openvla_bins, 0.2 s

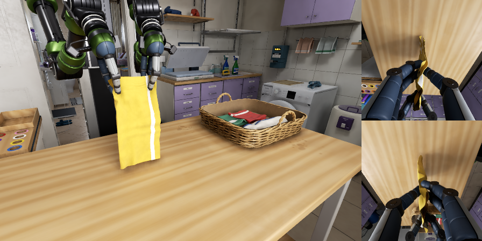R -184 -94 536, 17 89 43, -53 -28 80, 0, tips 0 -5 147, 12 7 148, -12 6 148. L -97 -114 585, -12 96 25, 53 28 -80, 0, tips 0 6 147, 12 -5 148, -12 -5 147. Base. Camera 1263, 0 -93 -36

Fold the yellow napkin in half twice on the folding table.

125 131 136 126 129 127 1 128 128 128 128 128 128 128 128 128 124 131 136 126 129 127 0 128 128 128 128 128 128 128 128 128 128 128 128
